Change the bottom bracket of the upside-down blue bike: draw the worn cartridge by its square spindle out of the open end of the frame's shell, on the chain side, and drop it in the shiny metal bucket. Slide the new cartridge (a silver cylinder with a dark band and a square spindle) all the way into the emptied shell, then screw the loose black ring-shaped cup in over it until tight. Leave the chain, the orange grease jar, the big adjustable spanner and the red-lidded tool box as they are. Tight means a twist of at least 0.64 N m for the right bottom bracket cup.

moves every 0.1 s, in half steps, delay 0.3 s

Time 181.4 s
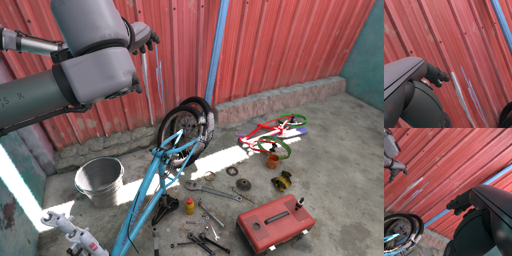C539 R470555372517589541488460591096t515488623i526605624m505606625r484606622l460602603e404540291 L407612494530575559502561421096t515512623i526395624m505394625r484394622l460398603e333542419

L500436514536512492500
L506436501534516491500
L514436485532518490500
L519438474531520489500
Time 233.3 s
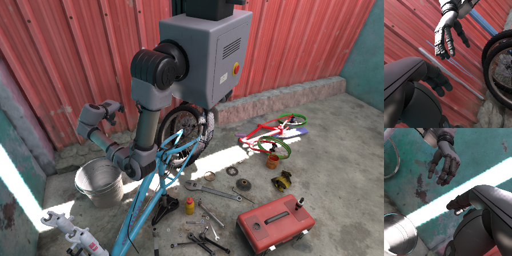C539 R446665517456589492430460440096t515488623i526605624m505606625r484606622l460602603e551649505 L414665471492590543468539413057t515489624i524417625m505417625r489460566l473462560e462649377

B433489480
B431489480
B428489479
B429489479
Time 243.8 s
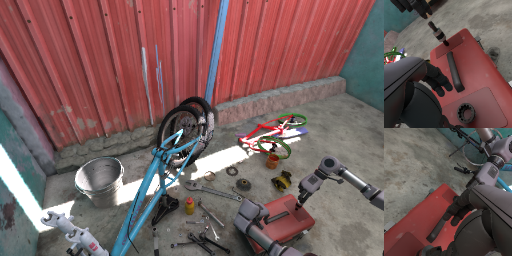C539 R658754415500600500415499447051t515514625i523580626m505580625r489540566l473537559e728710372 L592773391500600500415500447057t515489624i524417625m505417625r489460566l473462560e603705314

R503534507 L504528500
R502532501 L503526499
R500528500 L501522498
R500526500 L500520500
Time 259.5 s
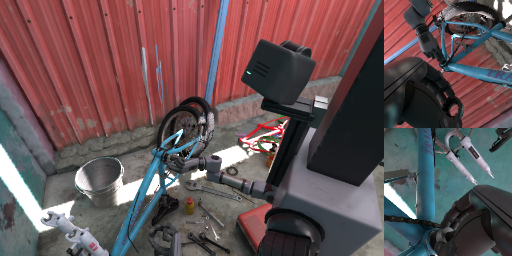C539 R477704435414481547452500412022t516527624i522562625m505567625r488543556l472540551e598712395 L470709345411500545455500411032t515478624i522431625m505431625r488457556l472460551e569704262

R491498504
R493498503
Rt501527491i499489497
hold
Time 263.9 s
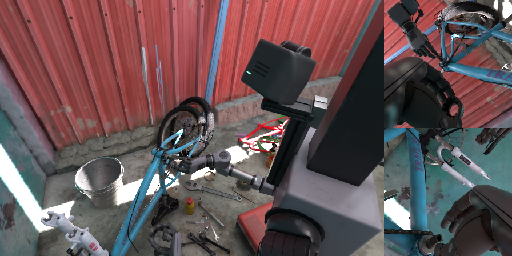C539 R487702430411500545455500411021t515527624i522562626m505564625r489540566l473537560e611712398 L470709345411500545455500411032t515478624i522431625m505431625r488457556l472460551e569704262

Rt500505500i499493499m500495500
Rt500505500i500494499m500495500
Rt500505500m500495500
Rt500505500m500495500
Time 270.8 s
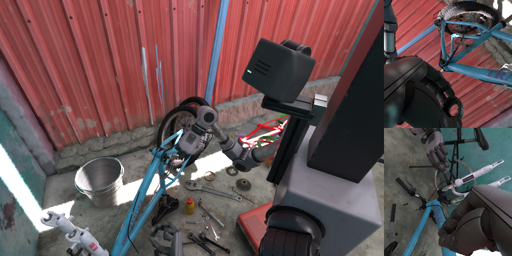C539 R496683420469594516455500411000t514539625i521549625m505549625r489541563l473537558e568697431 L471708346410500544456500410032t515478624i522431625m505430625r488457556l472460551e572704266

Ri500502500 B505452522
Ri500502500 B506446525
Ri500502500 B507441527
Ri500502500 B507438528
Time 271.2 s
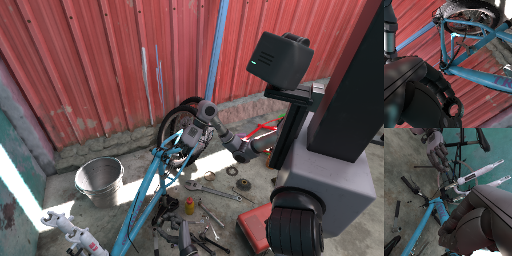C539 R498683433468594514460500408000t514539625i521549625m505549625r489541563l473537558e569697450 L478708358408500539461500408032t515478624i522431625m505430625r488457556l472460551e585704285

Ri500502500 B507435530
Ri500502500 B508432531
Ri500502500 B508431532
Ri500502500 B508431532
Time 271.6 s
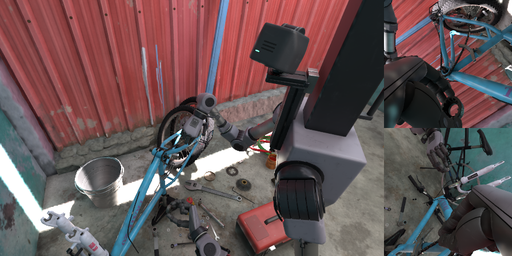C539 R500683450467594511468500405000t514539625i521549625m505549625r489541563l473537558e569697474 L486709374405500531469500405032t515478624i522431625m505430625r488457556l472460551e599704311

Ri500502500 B508430532
Ri500502500 B508431531
Ri500502500 B508431531
Ri500502500 B508432531
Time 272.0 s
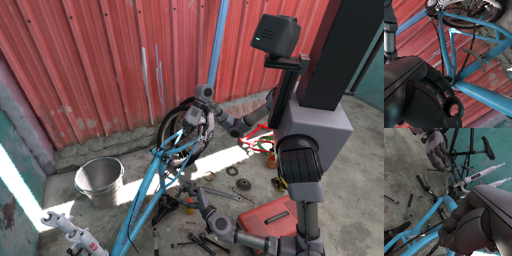C539 R500683468466594508477500403000t514539625i521549625m505549625r489541563l473537558e567697494 L493709390403500523477500403032t515478624i522431625m505430625r488457556l472460551e609704334

Ri500502500 B507436530
Ri500502500 B507439529
Ri500502500 B506444526
Ri500502500 B506448523
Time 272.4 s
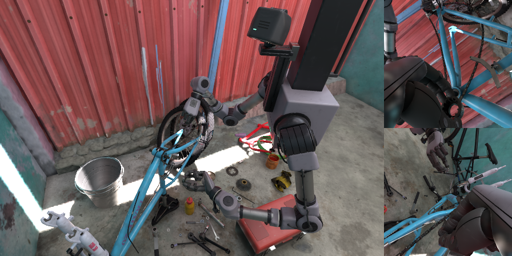C539 R498683490466594505487500401000t514539625i521549625m505549625r489541563l473537558e562697526 L499709412401500512488500401032t515478624i522431625m505430625r488457556l472460551e622704372

Ri500502500 B505453521
Ri500502500 B504458519
Ri500502500 Lt502485497 B503464517
Ri500502500 B503471513
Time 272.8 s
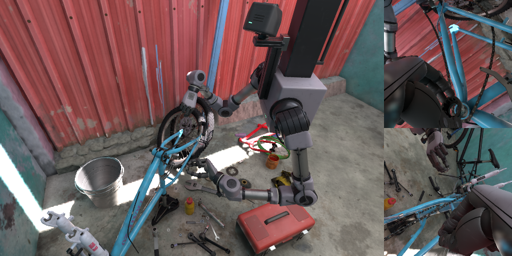C539 R495683506465594502495500400000t514539625i521549625m505549625r489541563l473537558e556697546 L502709428400500504496500400032t515478624i522431625m505430625r488457556l472460551e628704397

Ri500502500 B502478510
Ri500502500 B502485507
Ri500502500 B501492504
Ri500502500
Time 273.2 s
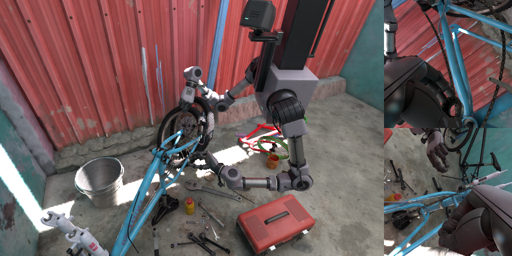C539 R493683516465594500500500400000t514539625i521549625m505549625r489541563l473537558e552697557 L503709439400500499501500400032t515478624i522431625m505430625r488457556l472460551e630704411

Ri500502500
Ri500502500
Ri500502500
Ri500502500
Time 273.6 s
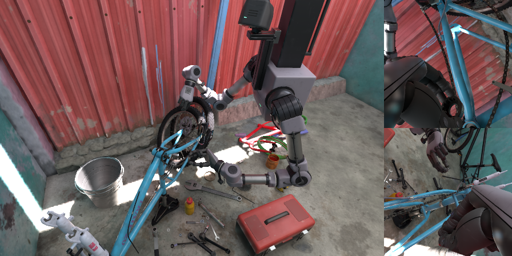C539 R492683517465594500501500400000t514539625i521549625m505549625r489541563l473537558e551697559 L503709440400500498502500400032t515478624i522431625m505430625r488457556l472460551e630704413

Ri500502500
Ri500502500
Ri500502500
Ri500502500
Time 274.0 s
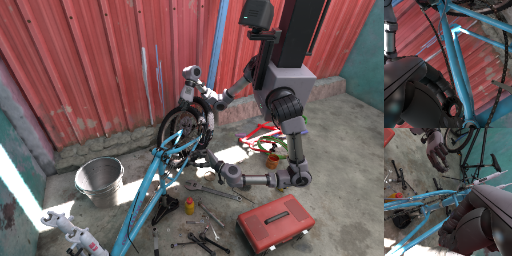C539 R492683517465594500501500400000t514539625i521549625m505549625r489541563l473537558e551697558 L504709440400500498502500400032t515478624i522431625m505430625r488457556l472460551e630704413

Ri500502500
R496500500498502499500i500502500
R482502491492506497500i500502500 L495498497500504500500
R467506481484512495500i500502500 L488496493500508500500
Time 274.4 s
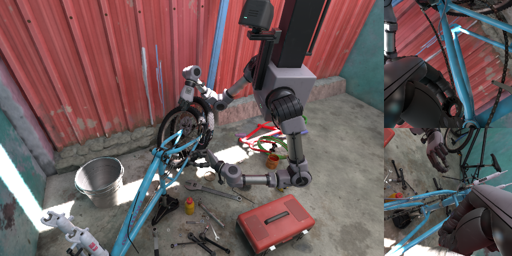C539 R492683517465594500501500400000t514539625i521549625m505549625r489541563l473537558e551697558 L504709440400500498502500400032t515478624i522431625m505430625r488457556l472460551e630704413

R450508471478518493500i500502500 L483494489500512500500
R440510467474520493500i500502500 L481492488500512500500
R437510465470522491500i500502500 L479492489500514500500
R439510466470524491500i500502500 L480494490500514500500
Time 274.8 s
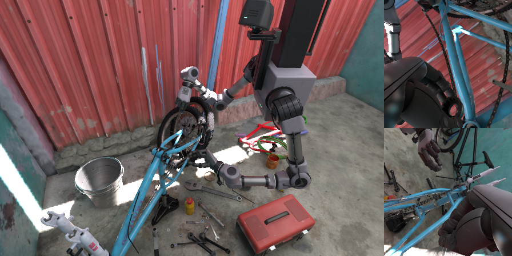C539 R485684513469595493492490401000t514539625i521549625m505549625r489541563l473537558e550697557 L502708439400500504496500400032t515478624i522431625m505430625r488457556l472460551e627704409

R437514465469524493500i500502500 L480492490500514500500
R438520463471524494500i500502500 L480492490500514500500
R445536463475520494500i500502500 L481494488500514500500
R454550464482516496500i500502500 L480494487500514500500
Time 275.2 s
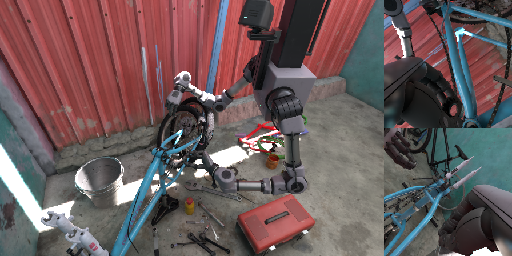C539 R473686506473594479476472407000t514539625i521549625m505549625r489541563l473537558e549696554 L498706437401500513487500401032t515478624i522431625m505430625r488457556l472460551e621704404

R470560469489510498500i500502500 L479492489500514500500
R481564474i500502500 L480492490500514500500
R488564478i500502500 L482494491498512499500
R492566479i500502500 L480494490498512499500
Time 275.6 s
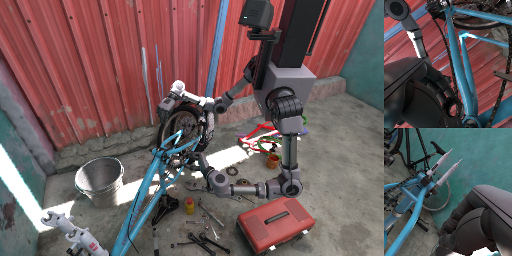C539 R462695498474591467463459416000t514539625i521549625m505549625r489541563l473537558e549697548 L493705435403499524476500403032t515478624i522431625m505430625r488457556l472460551e614703398

R492564479i500502500 L480492490500514500500t500485497i500507499
R491564478i500502500 L479492489501514498500
R489564479i500502500 L479492489501514498500
R491560480i500502500 L480492490500514500500
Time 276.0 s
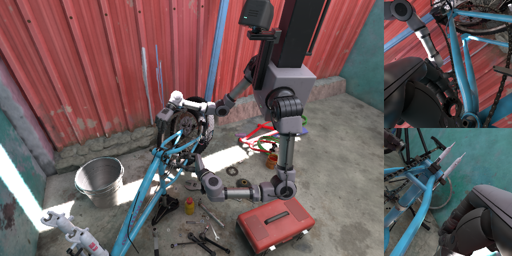C539 R460711492474591467463459417000t514539625i521549625m505549625r489541563l473537558e553699543 L489703433406500535465500406032t515478624i522431626m505430625r488457556l472460551e603703395

R495546485i500502500 L485494493500510500500
R497534489i500502500 L489496495500506500500
R498516496i500502500 L495498497500504500500
Ri500502500
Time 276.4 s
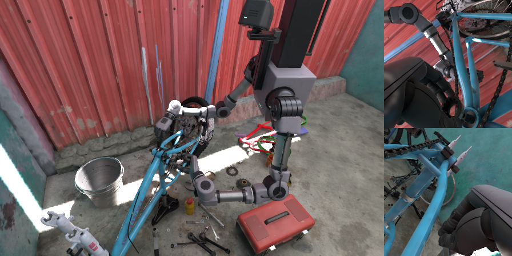C539 R458724488474591467463459417000t514539625i521549625m505549625r489541563l473537558e553699540 L485702431410500544456500410032t514478624i522431626m505430625r488457556l472460551e595702394

Ri500502500
R500500500i500502500
Ri500502500
Ri500502500
Ri500502500
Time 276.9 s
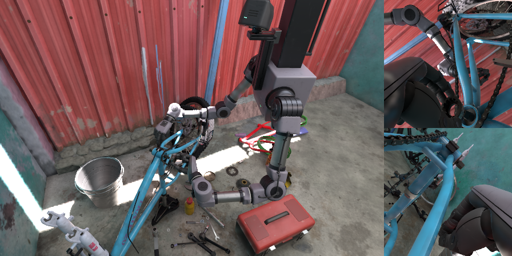C539 R457726487473591467463459417000t514539625i521549625m505549625r489541563l473537558e553699539 L484701431411500545455500411032t514478624i522431626m505430625r488457556l472460551e593702394

Ri500502500
Ri500502500 L498502503
Ri500502500 L495502504
Ri500502500 L491502506
Ri500502500 L487502509
Ri500502500 L487502509t502485496i500507498
Ri500502500 L489502507
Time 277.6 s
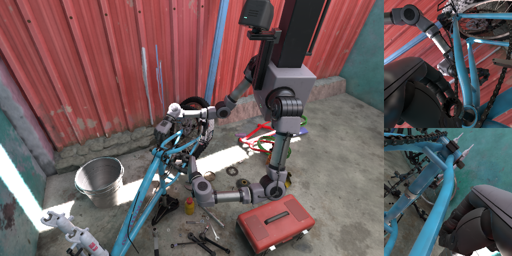C539 R457726487473591467463459417000t514539625i521549625m505549625r489541563l473537558e553699539 L484702432411500545455500411032t514478624i522431626m505430625r488457556l472460551e592702395

Ri500502500 L490502505
Ri500502500 L491500506
Ri500502500 L492500505
Ri500502500 L491500504
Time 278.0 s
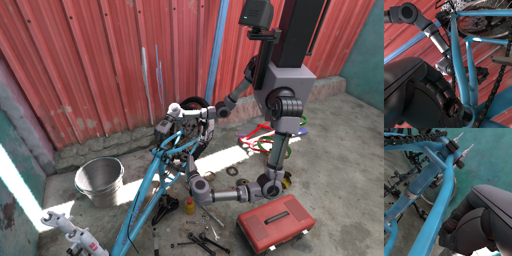C539 R457726487473591467463459417000t514539625i521549625m505549625r489541563l473537558e553699539 L481702433411500545455500411032t515478624i522431625m505430625r488457556l472460551e589703397

Ri500502500 L491500504
Ri500502500
Ri500502500 L493500503
Ri500502500
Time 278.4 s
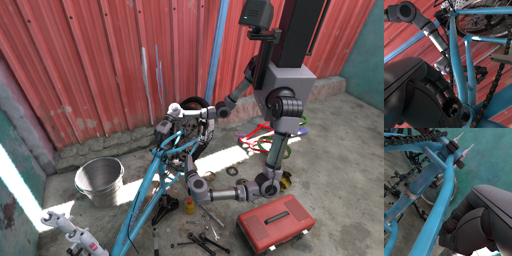C539 R458726487473591467463459417000t514539625i521549625m505549625r489541563l473537558e553699539 L479702434411500545455500411032t515477624i522431625m505430625r488457556l472460551e588703398

R502500501498500499500i500502500
Ri500502500
R500500500i500502500
Ri500502500 L500498500
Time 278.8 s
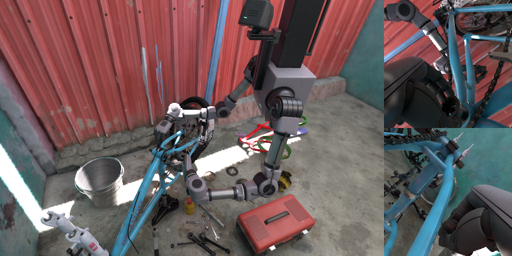C539 R457726487473590467463459417000t514539625i521549625m505549625r489541563l473537558e553699539 L478702435411500545455500411030t515476624i522431625m505430625r488457556l472460551e587703399

Ri500502500
Ri500502500 L500500500497500501500
Ri500502500 L497500501493498503500
Ri500502500 L494500501491498506500
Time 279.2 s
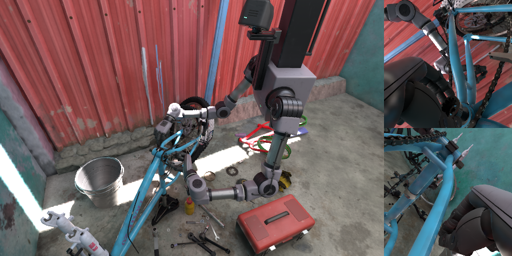C539 R457726487474590466462458417000t514539625i521549625m505549625r489541563l473537558e553699539 L478702435411500545455500411030t515476624i522431625m505430625r488457556l472460551e587703398

Ri500502500 L492500502489500507500
Ri500502500 L491498504487500506500
Ri500502500 L491498504487500506500
Ri500502500 L493498503484500507500
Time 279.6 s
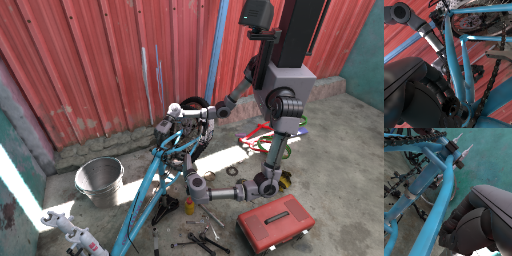C539 R457726487474590466462458417000t514539625i521549625m505549625r489541563l473537558e553699539 L478702435411500545455494411030t515476624i522431625m505430625r488457556l472460551e587703398

Ri500502500 L493498503480500509500t500488498i500507499m499508498
Ri500502500 L493498500475500513500
Ri500502500 L493498500472500515500
Ri500502500 L492498502469500516500
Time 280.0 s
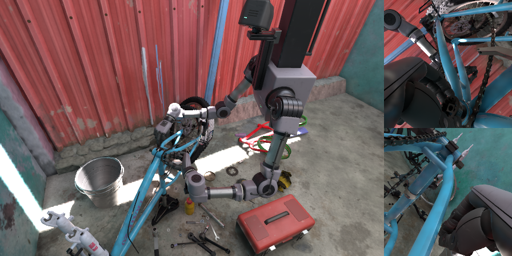C539 R457726487474590466462458417000t514539625i521549625m505549625r489541563l473537558e553699539 L476702436411500545456479413030t516476624i522431625m505430625r488457556l472460551e585702397

Ri500502500 L493498503470500514500
Ri500502500 L496498502469500516500
Ri500502500 L497498501469500516500t500488497i500505499m499509497
Ri500502500 L498500499467500515500
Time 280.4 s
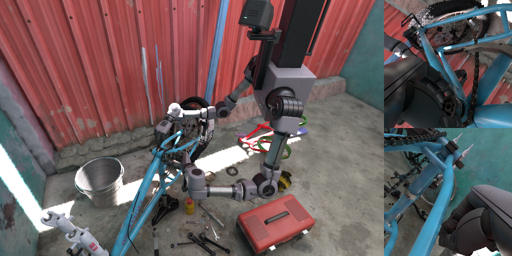C539 R457726487474590466462458417000t514539625i521549625m505549625r489541563l473537558e553699539 L474702436410500545460455420029t516476624i522433625m505430626r488457556l472460551e585701395

Ri500502500 L498500499470500514500
Ri500502500 L500500500470500514500
Ri500502500 L500498500469500516500t499490498i500504499m499508497
Ri500502500 L500498500469500516500t500489498i500504499
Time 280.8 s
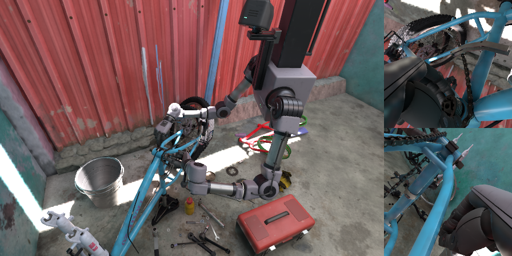C539 R457726487474590466462458417000t514539625i521549625m505549625r489541563l473537558e553699539 L474702436410500544467433434029t516476624i522433626m505430626r488457556l472460551e585700393

Ri500502500 L500500500470500514500t500488497i500505498m500509497
Ri500502500 L500500500468500513500i500505499
Ri500502500 L498498499467500515500i500504499
Ri500502500 L498498499469500516500
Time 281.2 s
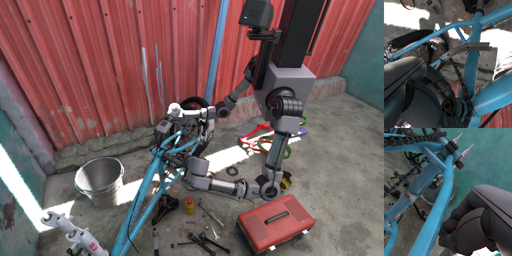C539 R457726487474590466462458417000t514539625i521549625m505549625r489541563l473537558e553699539 L474702436410500544476416452029t515476624i522433625m505430625r488457556l472460551e586700392

Ri500502500 L500500500470500514500
Ri500502500 L500498500470500514500
Ri500502500 L500498500469500516500
Ri500502500 L500500500469500516500
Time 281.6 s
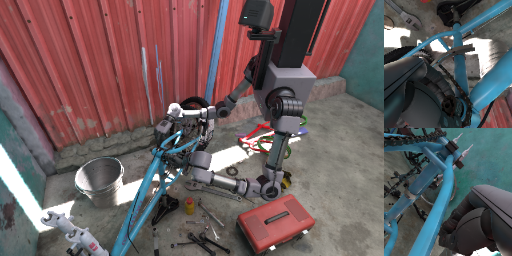C539 R457726487474590466462458417000t514539625i521549625m505549625r489541563l473537558e553699539 L474702436410500544486405471029t515476624i522433625m505430625r488457556l472460551e587700392

Ri500502500 L500500500470500514500
Ri500502500 L500498500473500514500
Ri500502500 L498498499479500511500
Ri500502500 L498500499487500506500t499490498i501504499m499508497
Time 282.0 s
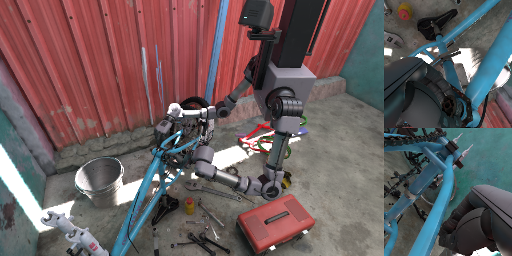C539 R457726487474590466462458417000t514539625i521549625m505549625r489541563l473537558e553699539 L474702436410500544499400498029t515476624i522433625m505430625r488457556l472460551e589701394

Ri500502500 Lt499493499i500503500m499507498
Ri500502500
Ri500502500 Li501503499
Ri500502500 Lt500492498i501502499
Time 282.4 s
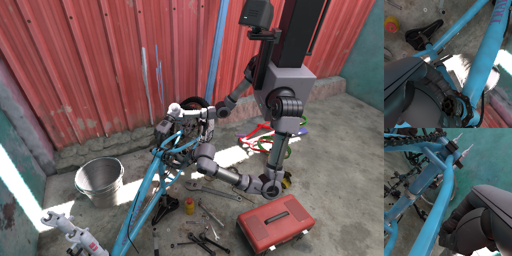C539 R457726487474590466462458417000t514539625i521549625m505549625r489541563l473537558e553699539 L474702436410500545504400508029t515476624i522433625m505430625r488457556l472460551e589702396

Ri500502500
Ri500502500
Ri500502500
Ri500502500
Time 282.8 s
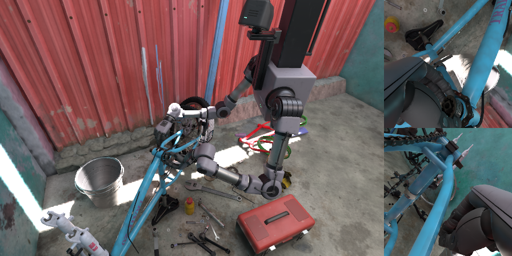C539 R457726487474590466462458417000t514539625i521549625m505549625r489541563l473537558e553699539 L474702436410500544504400508030t515476624i522433625m505430625r488457556l472460551e589702396

Ri500502500
Ri500502500
Ri500502500
Ri500502500
Ri500502500
Ri500502500
Ri500502500
Ri500502500
Ri500502500
Ri500502500
Ri500502500
Ri500502500
Ri500502500
Ri500502500
Ri500502500
Ri500502500 Lt501492499
Ri500502500
Ri500502500
Ri500502500
Ri500502500
Ri500502500
